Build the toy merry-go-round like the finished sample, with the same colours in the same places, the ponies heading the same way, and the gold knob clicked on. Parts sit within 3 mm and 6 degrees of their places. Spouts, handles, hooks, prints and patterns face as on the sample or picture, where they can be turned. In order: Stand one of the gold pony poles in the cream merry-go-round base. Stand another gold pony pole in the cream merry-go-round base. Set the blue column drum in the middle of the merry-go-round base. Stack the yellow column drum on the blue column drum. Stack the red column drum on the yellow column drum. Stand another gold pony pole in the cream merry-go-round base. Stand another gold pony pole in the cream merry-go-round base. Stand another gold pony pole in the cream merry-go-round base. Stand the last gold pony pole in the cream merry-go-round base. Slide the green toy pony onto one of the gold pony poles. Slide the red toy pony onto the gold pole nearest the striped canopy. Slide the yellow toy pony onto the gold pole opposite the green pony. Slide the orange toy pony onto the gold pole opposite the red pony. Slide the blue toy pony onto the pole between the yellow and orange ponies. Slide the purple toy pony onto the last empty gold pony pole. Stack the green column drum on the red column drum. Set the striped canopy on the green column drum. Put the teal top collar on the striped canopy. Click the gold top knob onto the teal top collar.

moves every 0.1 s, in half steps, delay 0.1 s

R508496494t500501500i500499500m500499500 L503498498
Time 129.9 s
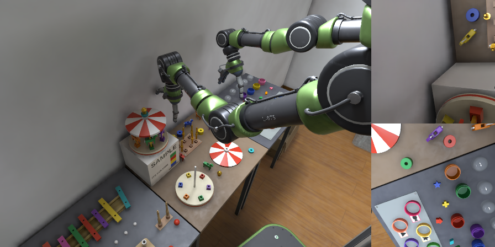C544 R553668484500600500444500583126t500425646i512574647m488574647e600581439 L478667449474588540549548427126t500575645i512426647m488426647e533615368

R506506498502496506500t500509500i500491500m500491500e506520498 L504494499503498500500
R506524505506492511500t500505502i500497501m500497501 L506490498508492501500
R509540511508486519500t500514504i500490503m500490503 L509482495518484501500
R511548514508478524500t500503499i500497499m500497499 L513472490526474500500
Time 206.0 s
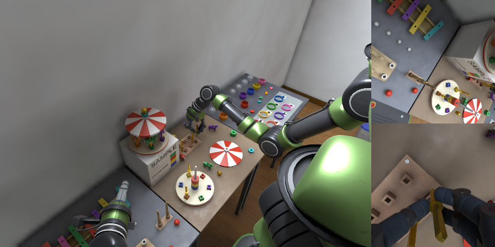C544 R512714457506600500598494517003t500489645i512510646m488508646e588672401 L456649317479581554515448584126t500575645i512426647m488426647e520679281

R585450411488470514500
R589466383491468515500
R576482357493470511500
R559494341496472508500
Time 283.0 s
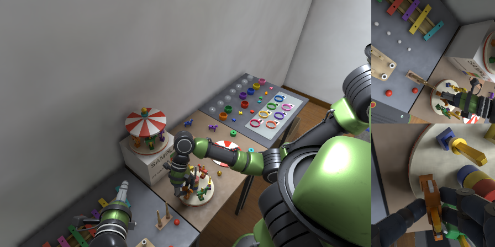C544 R500714371522597502556486582010t500486644i512513646m488513646e581675374 L456649316479581555515448584126t500575645i512426647m488426647e520679281

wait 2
Rt500508497i500493497m500494498
Rt500503499i500497499m500498499
Rt500499500i500501500m500501500
Rt500498500i500502500m500502500
R503500500t500497500i500503500m500503500
Ri500502500m500502500
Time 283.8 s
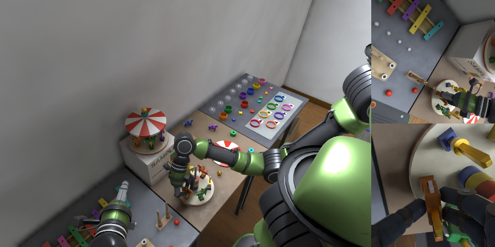C544 R500714371522598502556486582013t500485645i512514646m488515646e582675374 L456649316479581555515448584126t500575645i512426647m488426647e520679281

R503494500
R503472500t500499500i500502500
R501446502t500498500m500501500
R498426501t500498501
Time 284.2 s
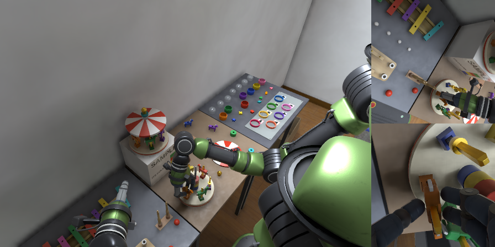C544 R500711371522598502556486582017t500482645i512517646m488517646e581675374 L456649316479581555515448584126t500575645i512426647m488426647e520679281

R492416506500498503500
R480412520503492518500m500501501
R467414539509486534500
R464428558513478553500i500501500
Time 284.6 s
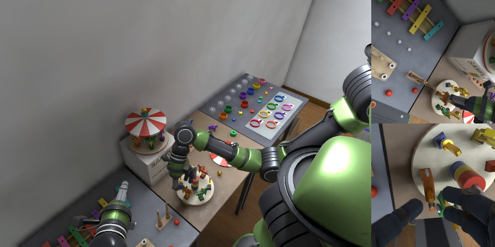C544 R497698374515599504554489583020t500481645i512518646m488518647e578674375 L456649316479581555515448584126t500575645i512426647m488426647e520679281

R472446575516472563500
R492470597521468570500
R512490617526466569500
R530506636527466565500
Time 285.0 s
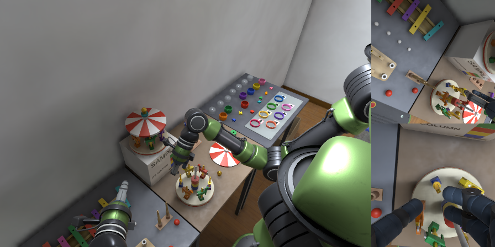C544 R493692385483598512544497590021t500481645i512518646m488518647e583676377 L456649316479581555515448584126t500575645i512426647m488426647e520679281

R542514649527468555500
R546516657526472540500
R548516660523474530500
R545514660522476518500
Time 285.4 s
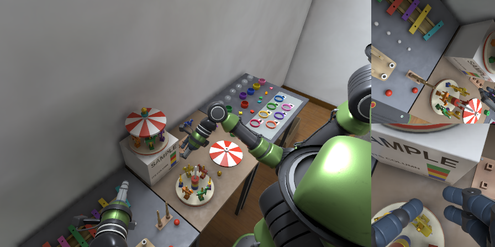C544 R498694409454587519530495595021t500481645i512518646m488518647e598681379 L457649316479581555515448584126t500575645i512426647m488426647e520679281

R542514662521476511500
R538512663518478504500
R533512664516478498500
R529516665514478492500
